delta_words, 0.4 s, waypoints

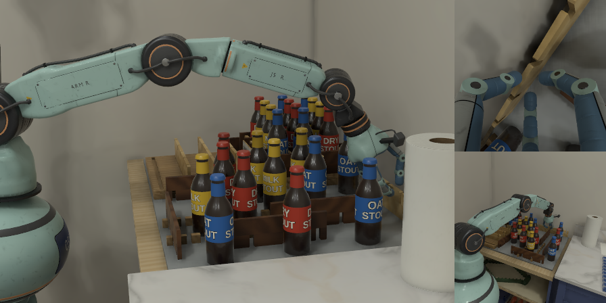R 341 430 1332, 49 87 9, -85 50 -15, 26, tips 0 -21 147, 18 11 146, -18 11 147. Base. Camera 511, -1 25 97, 100 3 0

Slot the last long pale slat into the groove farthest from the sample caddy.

R right 7 down 10 away 1 tipaway 0 close 1t500500500i499500500m501500500 B500500500
